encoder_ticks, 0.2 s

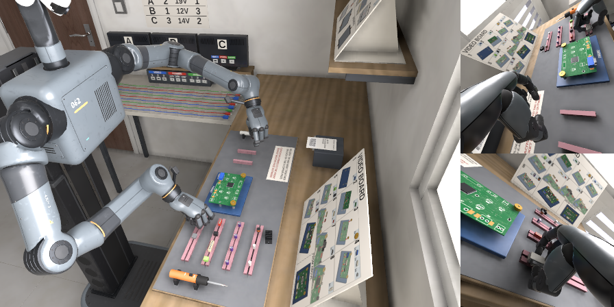R joints 22 39 -78 116 -14 -84 98, 420 -46 818, 11 0 -99, 98 -17 10, 8, tips 17 28 107, 25 62 109, 6 44 74, -13 40 67. L joints 20 75 -31 105 95 -51 -37, 537 312 913, 0 0 -100, -55 83 0, 16, tips 17 -23 108, 26 -69 109, 6 -44 75, -13 -40 66. Torso joints 712. Base. Camera 752 -691 1653, -24 75 -61, 96 26 -6
2304,2486,1155,3366,1884,1088,3162,8,17,28,107,25,62,109,6,44,74,-13,40,67,2275,2897,1691,3242,3134,1470,1627,16,17,-23,108,26,-69,109,6,-44,75,-13,-40,66,712,0,0,2048

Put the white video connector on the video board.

2304,2487,1157,3372,1886,1083,3159,0,18,32,106,25,57,106,6,44,72,-13,41,64,2275,2897,1692,3242,3134,1470,1627,16,17,-24,107,26,-69,109,6,-44,74,-13,-40,66,712,0,0,2048
